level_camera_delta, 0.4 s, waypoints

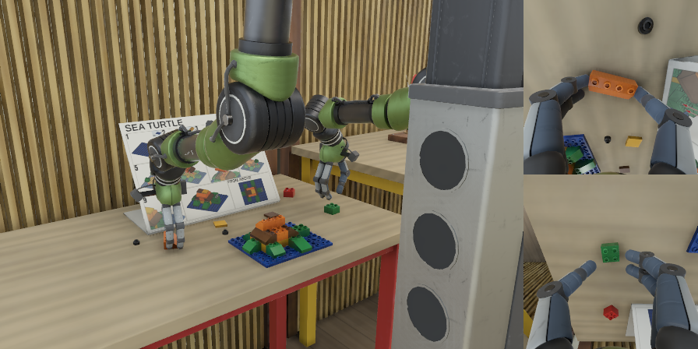R 194 374 1153, 0 100 0, -75 0 -66, 41, tips 0 -30 145, 12 29 147, -12 29 147. L -221 417 955, 0 100 0, -37 0 93, 64, tips 0 40 145, 12 -36 147, -12 -45 146. Base. Camera 438, 0 27 96, 100 1 0

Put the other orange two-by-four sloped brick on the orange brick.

R500500500499501500501t500500500i500500500m500500500 L505492500501500500484t500489499i500519496m500500500 B500500500
